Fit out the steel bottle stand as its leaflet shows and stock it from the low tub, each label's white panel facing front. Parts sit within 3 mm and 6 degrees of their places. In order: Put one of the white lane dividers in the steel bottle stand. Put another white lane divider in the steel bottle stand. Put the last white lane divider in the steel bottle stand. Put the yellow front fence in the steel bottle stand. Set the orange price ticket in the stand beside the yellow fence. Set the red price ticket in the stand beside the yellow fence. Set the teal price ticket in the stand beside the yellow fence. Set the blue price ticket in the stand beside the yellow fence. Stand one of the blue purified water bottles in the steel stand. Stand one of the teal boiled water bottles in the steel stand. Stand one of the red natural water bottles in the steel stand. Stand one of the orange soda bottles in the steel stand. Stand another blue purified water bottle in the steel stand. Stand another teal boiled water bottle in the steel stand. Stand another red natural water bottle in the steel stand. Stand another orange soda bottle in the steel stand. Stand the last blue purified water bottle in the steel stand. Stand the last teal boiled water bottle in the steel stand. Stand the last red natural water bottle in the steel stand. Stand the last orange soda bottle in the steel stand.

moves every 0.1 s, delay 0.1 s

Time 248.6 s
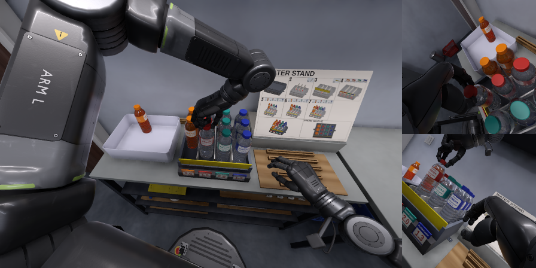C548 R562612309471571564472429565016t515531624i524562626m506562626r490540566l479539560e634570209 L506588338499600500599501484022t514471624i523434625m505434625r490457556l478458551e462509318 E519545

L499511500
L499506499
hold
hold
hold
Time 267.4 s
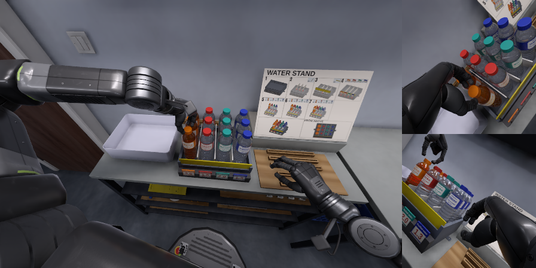C548 R565612308471571564472429565021t515529624i524565625m506565625r490540566l479539560e635568206 L485586339500600500450500413036t515477624i523427625m506427625r490457557l478459552e394533308 E519545

R511498496t500494500i500506500m500506500 L456479497t500506500i500495500m500496500r500503505l501502506
R511498497t500498500i500502500m500502500 L450486497t500504500i500498500m500497500r500502506
R512498497t500493500i500507500m500507500 L452491497t500506500i500496500m500495500l500500503
R512498497t500498500i500502500m500502500 L459493498t500503500i500498500m500498500r500499503l500500502
R513499496t500493500i500507500m500507500 L467494498t500505500i500495500m500495500r500500502
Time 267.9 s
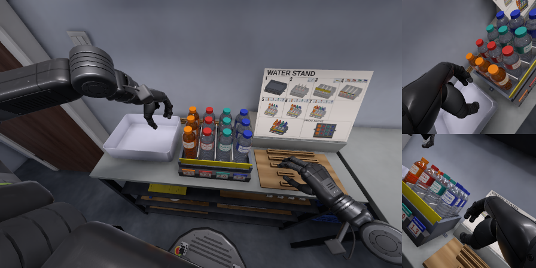C548 R572611306471571565472429565035t515522624i524572625m506572625r490540566l479539560e635565201 L461579338500600500450500413049t515485624i524421625m506421625r490459564l478460558e378546291 E519545

R512499497 L474495499r500500502
R508499498t500495500 L485496500l501500501
hold
R501500501 L500500501
hold
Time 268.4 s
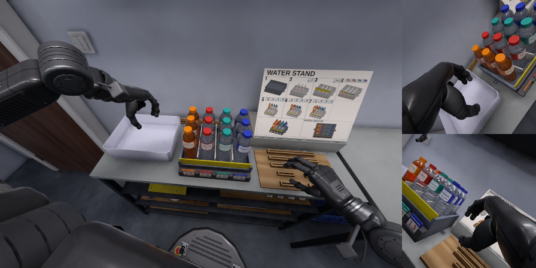C548 R575611305471571565472429565045t515517624i524577625m506577625r490540566l479539560e635563199 L456578338500600500450500413055t515488624i524418625m506418625r490460566l479461560e374551286 E519545

hold
hold
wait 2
R499500501
hold
hold
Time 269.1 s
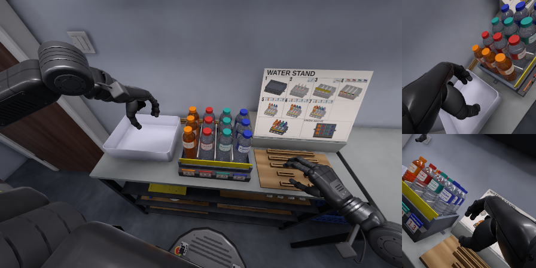C548 R574611305471571565472429565045t515517624i524577625m506577625r490540566l479539560e635563199 L456578338500600500450500413055t515488624i524418625m506418625r490460566l479461560e374551286 E519545

hold
hold
hold
hold
hold
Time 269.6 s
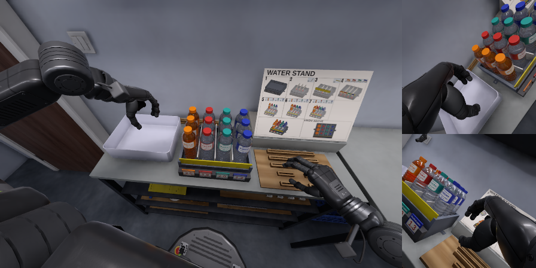C548 R574611305471571565472429565045t515517624i524577625m506577625r490540566l479539560e635563199 L456578338500600500450500413055t515488624i524418625m506418625r490460566l479461560e374551286 E519545

hold
hold
hold
hold
hold
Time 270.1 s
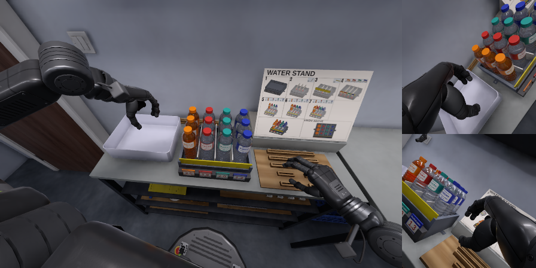C548 R574611305471571565472429565045t515517624i524577625m506577625r490540566l479539560e635563199 L456578338500600500450500413055t515488624i524418625m506418625r490460566l479461560e374551286 E519545

done
